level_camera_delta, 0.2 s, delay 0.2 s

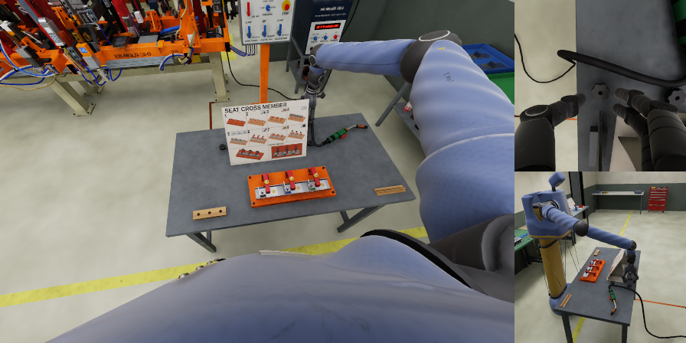R 280 780 859, -1 100 0, 15 0 -99, 46, tips 0 -35 177, 15 33 178, -15 33 178. Base. Head -8 58. Camera 842, 0 85 52, 100 0 0

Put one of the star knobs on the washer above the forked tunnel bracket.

R502531502500500500501t500500500i500500500m500500500 B500500500
